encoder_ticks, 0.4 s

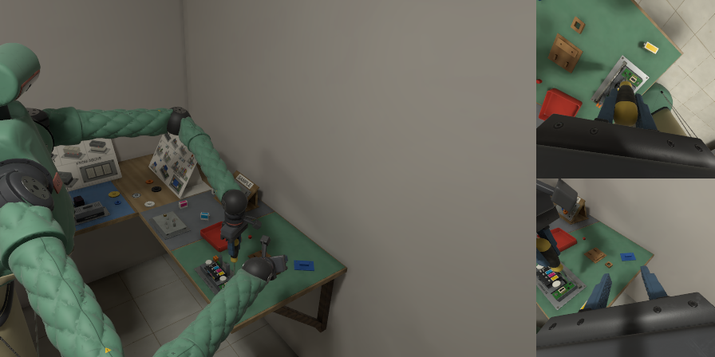R joints 39 66 -56 113 -104 23 -34, 774 -294 257, 62 63 -47, 79 -50 35, 52. L joints 83 17 -103 99 -100 77 32, 687 -117 195, 0 1 -100, -79 -61 -1, 29. Torso joints 876. Base. Camera 285 -1253 1177, 37 79 -49, 92 -40 4
2490,2798,1415,3328,868,2309,1658,52,2994,2237,876,3178,914,2921,2417,29,876,0,0,2048

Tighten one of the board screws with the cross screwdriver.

2490,2799,1416,3329,869,2310,1659,52,2999,2237,866,3178,918,2908,2218,0,875,0,0,2048
